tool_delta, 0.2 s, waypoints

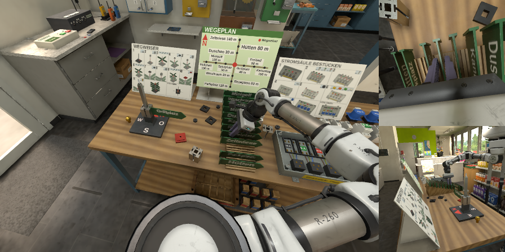R 202 551 430, -34 94 4, 15 1 99, 15. Base. Camera 1463, 0 76 65, 100 0 0

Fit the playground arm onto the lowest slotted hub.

R495500514500500500485
